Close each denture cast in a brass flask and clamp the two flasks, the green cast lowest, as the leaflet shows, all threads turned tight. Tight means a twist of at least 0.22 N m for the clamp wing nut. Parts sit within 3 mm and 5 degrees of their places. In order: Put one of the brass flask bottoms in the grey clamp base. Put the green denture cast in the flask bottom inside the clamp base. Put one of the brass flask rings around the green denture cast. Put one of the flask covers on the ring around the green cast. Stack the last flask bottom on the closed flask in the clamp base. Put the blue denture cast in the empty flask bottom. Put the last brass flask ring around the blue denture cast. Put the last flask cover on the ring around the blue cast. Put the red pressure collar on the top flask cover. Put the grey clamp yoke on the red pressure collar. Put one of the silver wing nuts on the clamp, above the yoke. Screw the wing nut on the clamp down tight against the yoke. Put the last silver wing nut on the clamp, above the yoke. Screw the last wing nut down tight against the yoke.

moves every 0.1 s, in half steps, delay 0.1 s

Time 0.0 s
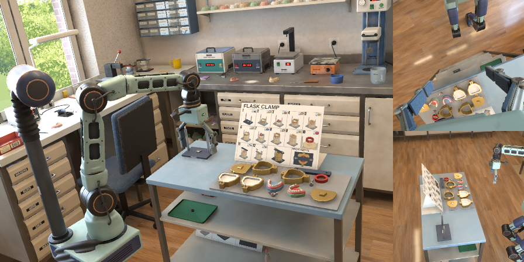C521 R482658602500600500422500562138e402584564

hold
R500496500
R500488500e500488500
R500476500e500474500
R500464500e500462500
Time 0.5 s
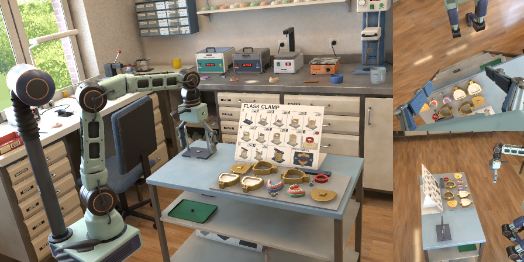C521 R482656602500600500422500562138e402583564

R500454500e500458500
R500444500e500456500
R500452500e500458500
R500458500e500458500
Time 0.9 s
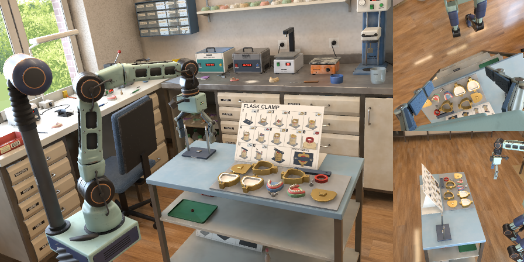C521 R482645602501600500422500562138e402574564

R500462500e500460500
R500460500e500460500
R500458500e500460500
R500460500e500460500
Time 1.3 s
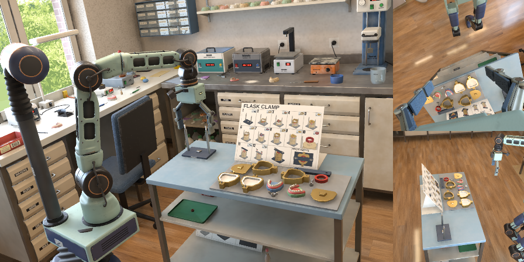C521 R482637602501600500422500562138e402566564

R500462500e500460500
R500462500e500460500
R500462500e500460500
R500460500e500460500
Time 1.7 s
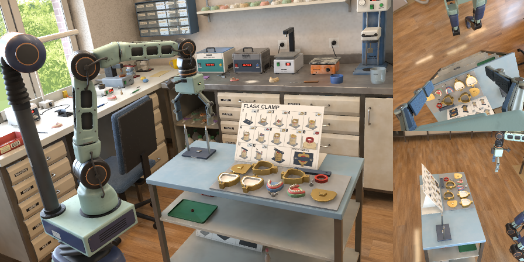C521 R482628602501600500422500562138e402557564

R500460500e500460500
R500460500e500458500
R500462500e500458500
R500468500e500458500
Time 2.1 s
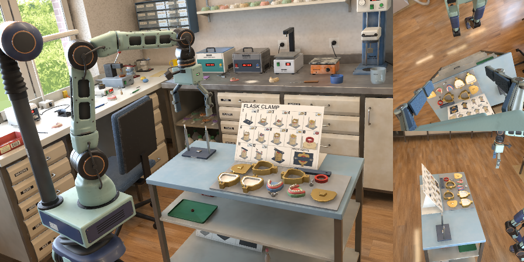C521 R482619602501600500422500562138e402548564

R500478500e500466500
R500488500e500482500
hold
hold
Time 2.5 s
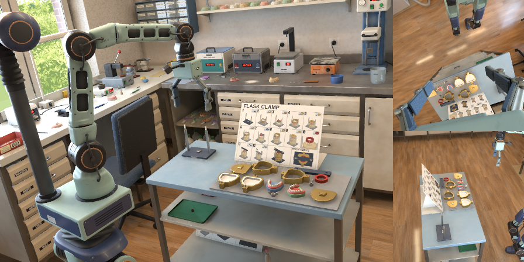C521 R482615602500600500422500562138e402541564

B502499500
B508495500
B518490500
B529483500
B538478500
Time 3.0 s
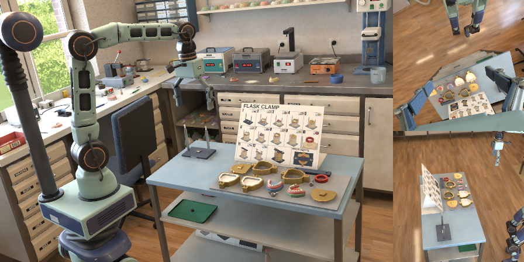C521 R485615603501600500422500562138e406541565

B546473500
B552470500
R503502501 B555468499
B555468499
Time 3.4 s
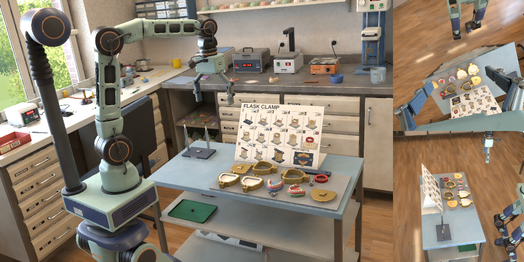C521 R506615611501600500422500562138e427541573

B555467500
B551470500
B546473500
B539477500
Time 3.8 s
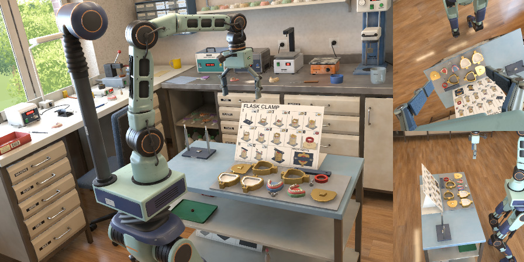C521 R532615621500600500422500562138e452541583

B530482500
B521488500
B510495500
hold
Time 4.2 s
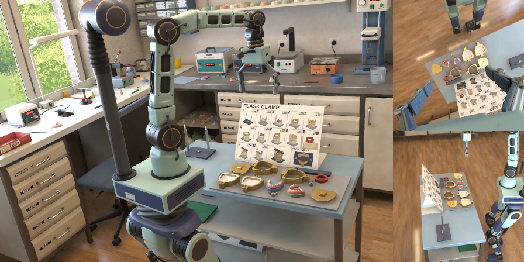C521 R548616627500600500422500562138e468541589

hold
hold
hold
hold
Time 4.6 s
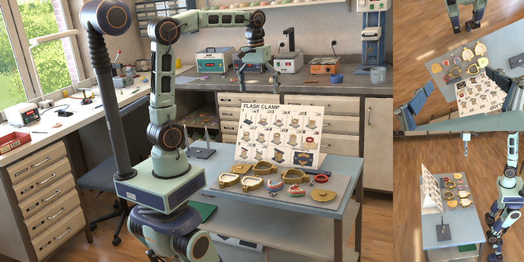C521 R548615627500600500422500562138e468541589

hold
R498514501500502500500
R495532503500504500500
R490558506500514500500
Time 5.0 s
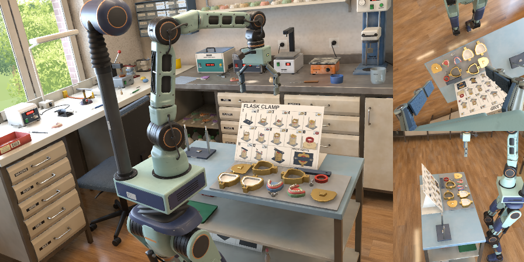C521 R548617627501600500422500563138e468541589

R487580510500526500500
R485604511500542500500
R484618512500556500500
R481622511500560500500
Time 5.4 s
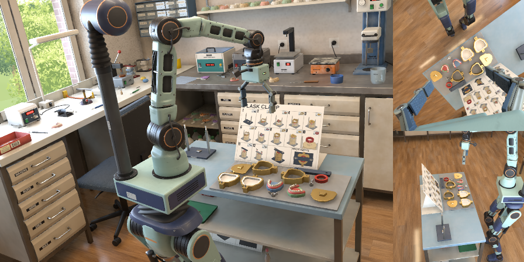C521 R545637629500600500440500580138e469541590

R479622512500562500500
R480622514502562499500
R482622513501562497500
R481624511499562498500
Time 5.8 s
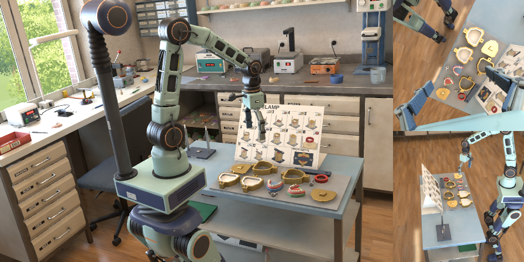C521 R541664632500600500483500598138e476543596

R482624513500562500500
R482620513502562499500
R481620511502560499500
R483606510502546499500
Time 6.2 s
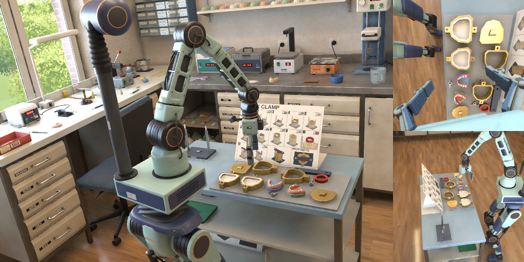C521 R536691634500600500530501595138e488550609

R487590510502532499500
R488566507500520500500
R493538504
R497516502501502497500
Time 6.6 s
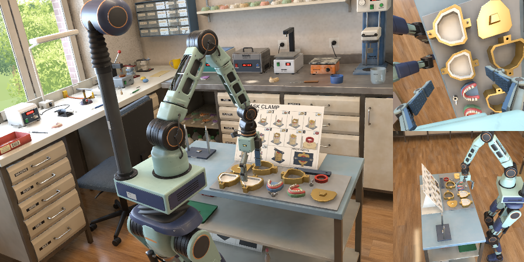C521 R534709636499600499550501587138e498560620

R500504500
hold
hold
hold
R500500500
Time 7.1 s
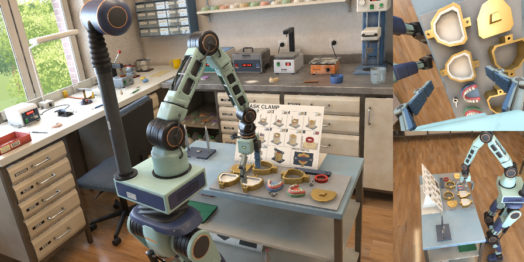C521 R534710636500600500550500586138e498561621

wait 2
R493506509
R490516515500498500500
R492530514
R495542507
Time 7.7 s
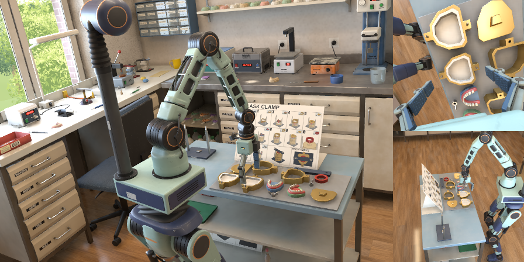C521 R532713638501600500550500587138e499562622

R498542504
R498532501
R500516500
hold
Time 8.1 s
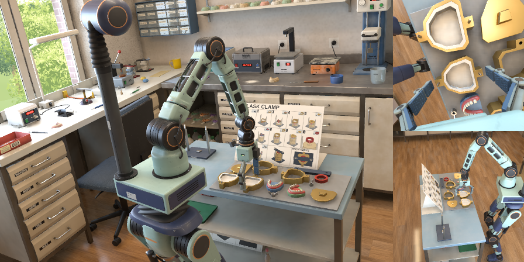C521 R532720639500600500550500587138e504567626

hold
hold
R500500500500500500476
hold
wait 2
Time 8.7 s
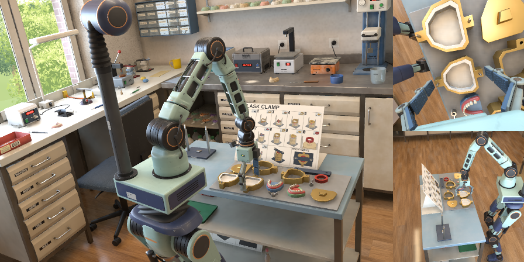C521 R532721639500600500550500587131e504568626

hold
hold
hold
hold
R500486500
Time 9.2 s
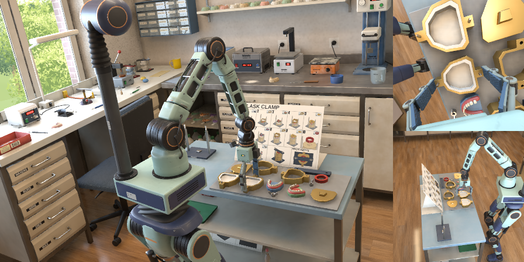C521 R532721639500600500550500587124e504568626

R499468503
R494438513
R484412528
R469406553
